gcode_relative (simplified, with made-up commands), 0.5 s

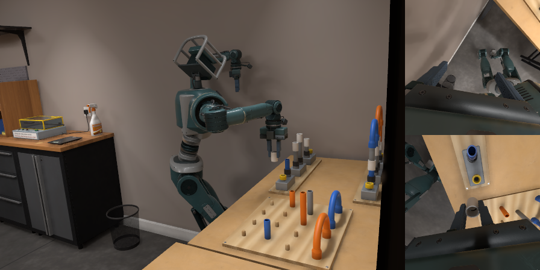R 294 -405 171, -1 0 -100, 78 -63 0, 27. L 302 269 412, 0 -1 -100, -27 -96 1, 110. Base. Camera -176 -1790 585, 11 97 -21, 99 -13 -8

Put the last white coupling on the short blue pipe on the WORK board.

T1 G91 G1 X49.4 Y44.7 Z0.3 A0.0 B0.0 C0.0 S0.0
